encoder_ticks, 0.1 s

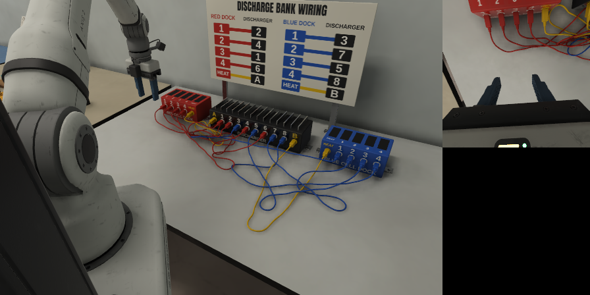R joints 10 47 84 0 49 36, 675 -107 912, 0 0 -100, -72 -70 0, 58. Torso joints 533. Base. Camera -309 -173 1316, 82 -15 -56, -21 -98 -4
2161,2583,3000,2048,2607,2455,58,533,0,0,2048

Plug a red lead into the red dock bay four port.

2122,2536,3049,2051,2609,2493,61,533,0,0,2048
